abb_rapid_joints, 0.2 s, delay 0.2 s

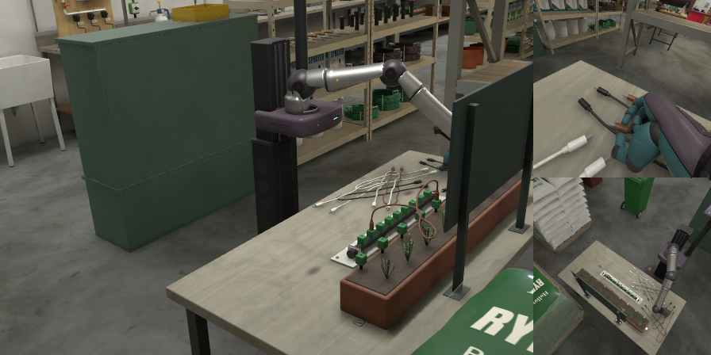R joints -23 82 -10 48 -127 -77 84, 527 294 1, -42 -7 -90, -16 99 0, 6, tips 18 32 106, 18 63 108, 6 43 75, -10 40 66, -22 39 60. Torso joints 739. Base. Camera 1403 -1677 845, -63 68 -38, 75 66 -6
MoveAbsJ [-22.7,81.8,-9.8,48.1,-127.4,-77.2,83.8], vmax, fine, tool0;
g_MoveTo 6.1;
Set_thumb [17.8,31.9,106.3];
Set_index [17.7,62.6,108.0];
Set_middle [6.5,43.4,74.6];
Set_ring [-9.9,40.1,65.8];
Set_little [-21.6,39.5,59.5];
Set_torso [738.9];
Set_base [0.0,0.0,0.0];

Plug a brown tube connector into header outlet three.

MoveAbsJ [-23.2,81.9,-9.8,47.9,-127.2,-77.0,84.1], vmax, fine, tool0;
g_MoveTo 6.0;
Set_thumb [17.0,31.6,106.6];
Set_index [17.5,62.5,108.3];
Set_middle [6.5,43.4,74.7];
Set_ring [-9.9,40.2,65.5];
Set_little [-21.1,39.5,59.4];
Set_base [-0.1,-0.1,0.0];
